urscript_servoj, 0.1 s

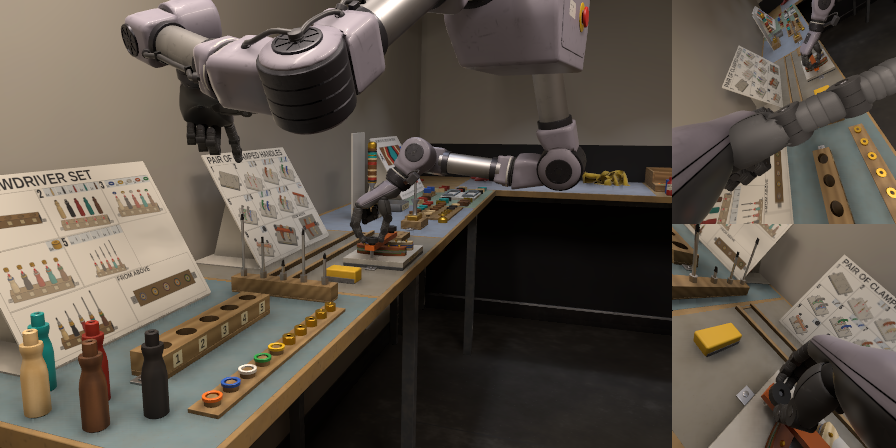R joints -16 14 113 -154 61 159, 367 -163 921, 1 1 -100, 91 41 1, 24, tips 8 26 124, 22 65 125, 5 65 126, -12 43 55, -28 40 51. L joints 7 56 108 -102 87 138, 390 329 1122, -9 15 -99, -49 85 17, 76, tips 122 -1 32, 30 -143 97, 5 -40 64, -11 -38 59, -27 -36 55. Torso joints 763. Base. Camera -260 1040 1196, 51 -84 -18, -86 -52 0
servoj([-0.2877, 0.2392, 1.9802, -2.6809, 1.0654, 2.7667]) # right
rq_move(191) # right
set_thumb([0.008, 0.026, 0.124]) # right
set_index([0.022, 0.065, 0.125]) # right
set_middle([0.005, 0.065, 0.126]) # right
set_ring([-0.012, 0.043, 0.055]) # right
set_little([-0.028, 0.040, 0.051]) # right
servoj([0.1285, 0.9751, 1.8841, -1.7805, 1.5235, 2.4061]) # left
rq_move(53) # left
set_thumb([0.122, -0.001, 0.032]) # left
set_index([0.030, -0.143, 0.097]) # left
set_middle([0.005, -0.040, 0.064]) # left
set_ring([-0.011, -0.038, 0.059]) # left
set_little([-0.027, -0.036, 0.055]) # left
set_torso([0.763])
set_base([0.000, 0.000, 0.0000])

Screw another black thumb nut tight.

servoj([-0.2874, 0.2386, 1.9825, -2.6855, 1.0693, 2.7709]) # right
rq_move(185) # right
set_thumb([0.008, 0.024, 0.123]) # right
set_index([0.022, 0.067, 0.125]) # right
set_middle([0.005, 0.067, 0.125]) # right
set_little([-0.028, 0.041, 0.051]) # right
set_index([0.031, -0.143, 0.097]) # left
set_ring([-0.011, -0.037, 0.059]) # left
set_little([-0.027, -0.035, 0.055]) # left
set_base([0.000, 0.000, 0.0001])
